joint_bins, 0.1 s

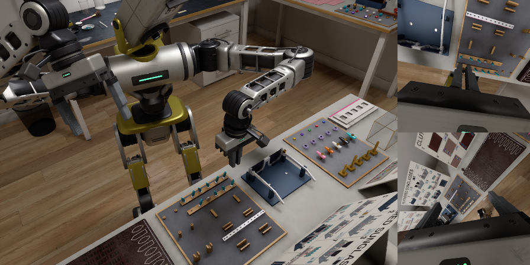R joints 122 41 -72 95 -75 103 -93, 431 -152 433, 40 19 -90, -36 -87 -34, 110. L joints 98 48 -93 115 97 -90 84, 391 169 147, 0 -1 -100, 28 -96 1, 8. Torso joints 346. Base. Camera 935 -95 799, -72 21 -66, 32 94 -5

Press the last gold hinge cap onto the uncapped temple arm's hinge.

128 128 128 128 128 128 128 255 127 139 128 130 127 127 119 0 128 128 128 128
